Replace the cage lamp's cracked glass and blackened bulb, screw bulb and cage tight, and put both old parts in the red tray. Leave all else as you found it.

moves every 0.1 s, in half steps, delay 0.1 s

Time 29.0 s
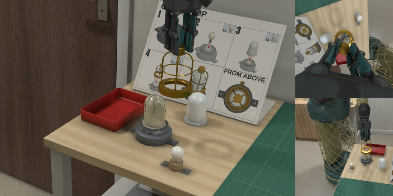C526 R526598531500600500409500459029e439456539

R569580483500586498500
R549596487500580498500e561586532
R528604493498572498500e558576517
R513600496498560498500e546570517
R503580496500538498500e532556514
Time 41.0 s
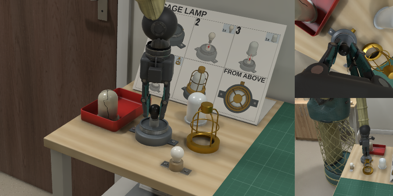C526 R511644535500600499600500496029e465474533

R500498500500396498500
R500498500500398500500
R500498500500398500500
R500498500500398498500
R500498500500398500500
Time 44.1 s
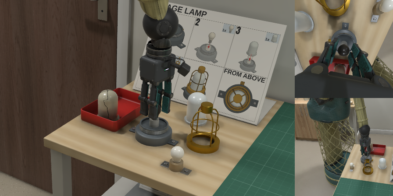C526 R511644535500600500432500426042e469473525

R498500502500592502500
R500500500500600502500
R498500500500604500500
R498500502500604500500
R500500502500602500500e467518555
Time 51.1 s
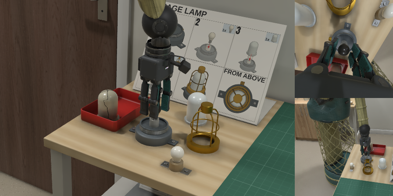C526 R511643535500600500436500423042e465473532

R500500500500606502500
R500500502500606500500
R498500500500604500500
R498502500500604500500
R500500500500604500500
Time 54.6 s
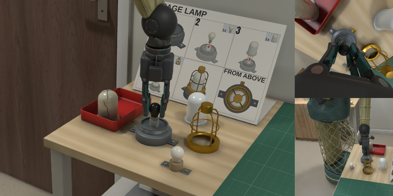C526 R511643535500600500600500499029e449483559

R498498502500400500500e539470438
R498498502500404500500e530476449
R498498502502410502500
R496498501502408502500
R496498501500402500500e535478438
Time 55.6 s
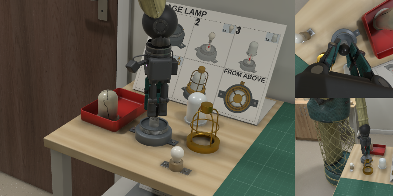C526 R511643535500600500471500596029e466473531

R496496499502406500500e513494474
R496496499500408500500e504498493
R496496499500406500500
R498496500500404502500
R498496498500404502500
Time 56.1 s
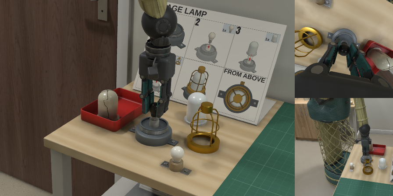C526 R511643535500600500407500536029e469472524

R498496498500400500500
R498496500500398500500
R498496498498400500500
R498496498498398498500
R498496500500400500500
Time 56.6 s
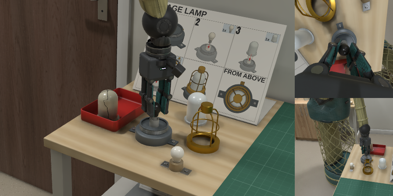C526 R510643535500600500417500444029e469472524

R500498500500398500500
R500500498500418500500
R500496500500458500500e491498513
hold
hold
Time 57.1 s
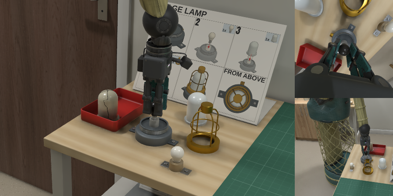C526 R511642535500600500470500405029e469471524

hold
hold
R498486500
R495472503e473482513
R488468518501502506500
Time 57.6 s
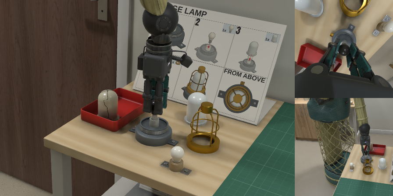C526 R511640535500600500470500405029e468470525

R476472538505506517500
R465480564511514535500
R454492587519520549500
R448502598524522556500
R446510597527522558500
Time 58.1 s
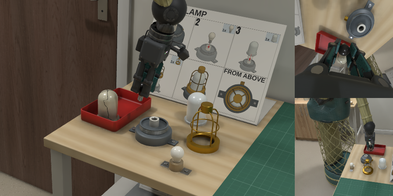C526 R502635551473595512459500409029e468470523

R447524593532522557500
R455536585531520551500
R472542558525516538500
R486540530516512523500
R492524511508506512500
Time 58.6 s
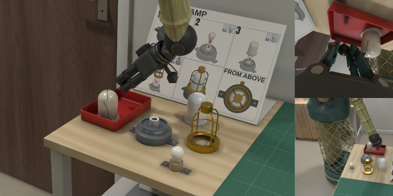C526 R491643572441570540444500417029e489492510

R495508503
hold
hold
R500518500
R500534500
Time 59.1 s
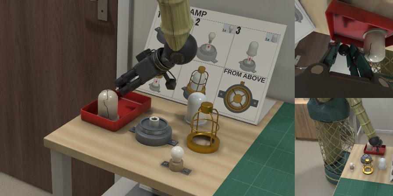C526 R490646573439567542443500418029e493498508

R498542500
R500538500
R500528500
R500516500
R498508500
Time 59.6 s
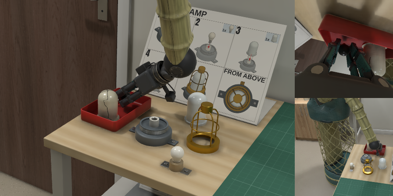C526 R491655573439567542443500418029e495506509

hold
hold
hold
R500498500500500500521
hold
R498496500
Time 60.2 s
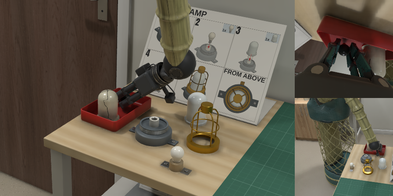C526 R490656573439567542443500418034e496507510

R498492500
R500478500
R500462500
R501446496499502496500
R504434489495502493500e475432483
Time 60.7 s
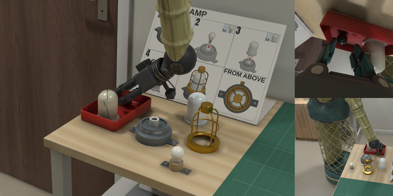C526 R491651573439567542443500418050e494503509

R515434466492504488500
R526446442489506484500
R535462423485506481500
R541478414482506478500
R544490411480508478500
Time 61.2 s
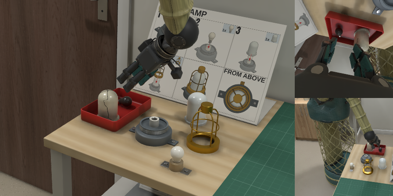C526 R496636560450577539439501421050e486482502

R544498409478508475500
R545506407478508475500
R545510407476508475500
R543512407476508475500
R544514411476508475500
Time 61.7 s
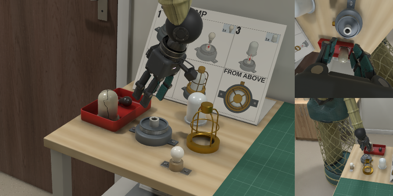C526 R507635538470591528433500426050e478472503

R543516408476508477500
R543518408478508477500
R544522411480508480500
R541522414481508484500
R532518431484504487500
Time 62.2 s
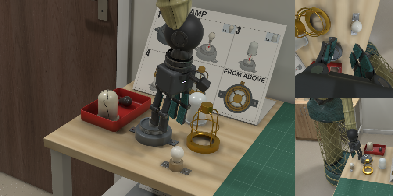C526 R519640510493599508427501432050e476471507

R522514451489502492500
R511508474495502495500
hold
R500500500498500500500
hold
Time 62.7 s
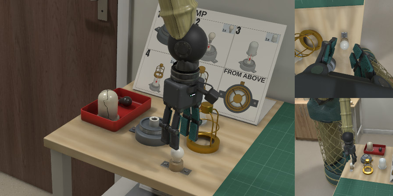C526 R525643498500600501425501434050e478474508

hold
hold
hold
R496520499500500500496
R494540499
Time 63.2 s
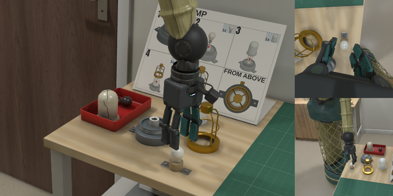C526 R525643498500600500425500434050e478474509

R496550497
R498544498
R500524500
R498506502
hold
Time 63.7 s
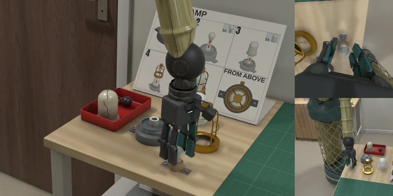C526 R524654498500600500425500434046e484482507

hold
hold
hold
R500498500500500500480
hold
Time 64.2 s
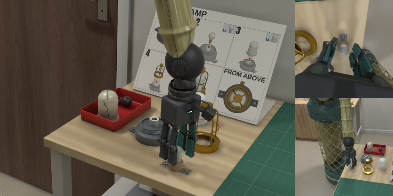C526 R524653498500600500425500434046e484482507

hold
hold
R500494502
R500478502
R497462504500496500500
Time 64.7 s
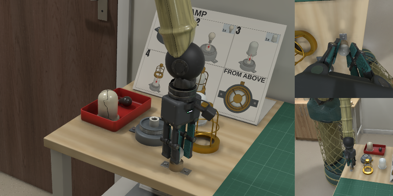C526 R524653498500600500425500434029e484481507

R495452505500490500500
R489450524500480500500
R477454557500472500500
R470460582498466500500
R463468595498460500500
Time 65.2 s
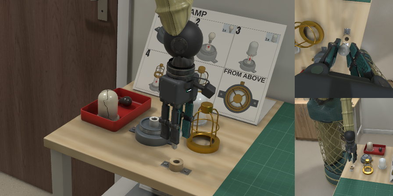C526 R522641504500600501435500424029e475471510

R461474596500458500500
R463482597502462500500e464484540
R467492585502468500500e473492535
R475502564500478500500e482502529
R486506538500490500500e493506515
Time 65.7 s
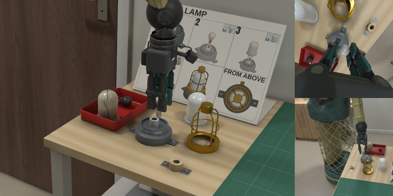C526 R512635530500600500466500406029e464466525

R495504515e499504504
R498500502e502500498
Re503500496
hold
R500500502500498500500
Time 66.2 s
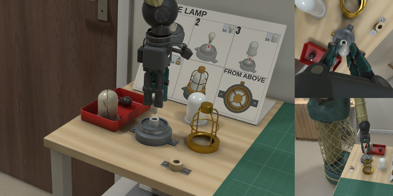C526 R510636535500600500470500405029e463467527

R500498500
hold
hold
R500510500
R500522500
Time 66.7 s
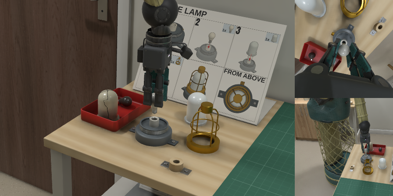C526 R510636535500600500471500404029e463467527

R500528500
R500524500
R498518500
R498512500
R500506502
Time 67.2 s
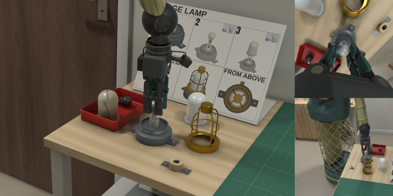C526 R510642535500600500471500404029e467472527

hold
hold
R498502500500508500500
R498502500500522500500
R498504500500556502500
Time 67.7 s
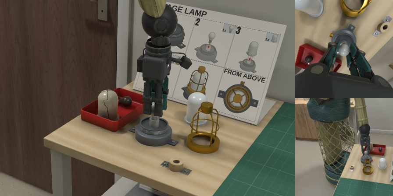C526 R511642535501600500469500405029e467472528

R498504500502592502500
R498504500500606500500
R498504500500608500500
R498504500500608502500
R498504500500610502500
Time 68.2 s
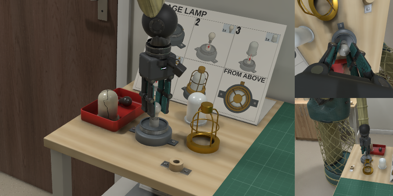C526 R511642535500600501410501456029e461474539

R498504500498610502500
R498504500498608502500
R498504500498610502500e457540571
R498504500498610502500
R498504500500610500500
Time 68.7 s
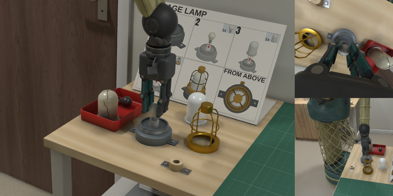C526 R511642535500600501416500555029e450482557

R498504500500608500500
R498504498500610502500
R498504498498608502500
R498504498498602502500e477532532
R498504500498596500500e499506504
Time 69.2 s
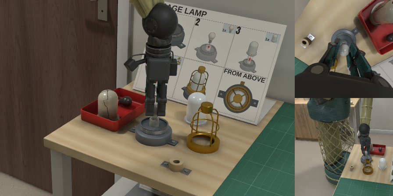C526 R511642535500600501504499600029e441493571

R498504498500592500500
R498504498500592502500e502502500
R498504500498590502500e505502497
R498504498500590502500
R498504498500592502500e500506502
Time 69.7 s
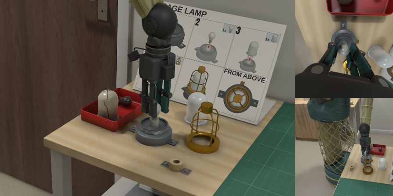C526 R511642535501600500579499561029e441493571

R498504500498592502500e502502498
R498504498500592502500e502504502
R498504498500590502500e504500499
R498504498500590502500
R498504498500592502500e499506504
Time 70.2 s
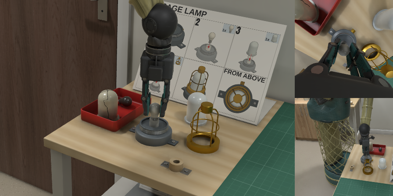C526 R511643535500600500598500479029e440493571

R498504500500592502500e505500497
R498504500500592502500e500504502
R498504498500592500500e505498497
R498504500500590500500e502502500
R498504498500592502500e499508504
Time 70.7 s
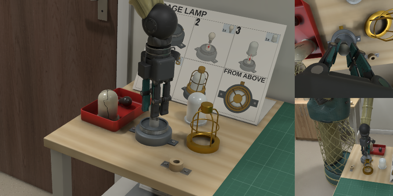C526 R511643535501600500548500412029e440493572

R498504498500592502500e502502498
R498504498500588500500
R498502498500560500500e496510509
R498502500500524500500
hold
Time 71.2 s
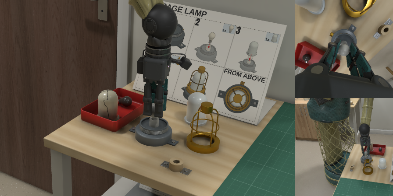C526 R511643535500600500473500404029e439495573

hold
R500500500
hold
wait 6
R498502500500492500513e508492489
R498502500500480500500e522478474
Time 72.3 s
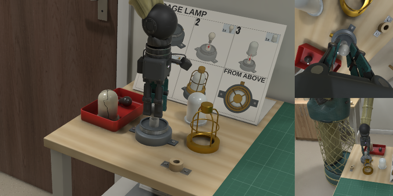C526 R511643535500600500471500404029e439495573

R500500500500452500500e532464460
R500498498500426500500e533462456
R500500500500410500500e531468457
R500498502500402500500e531468455
R500498502500398500500e532466449
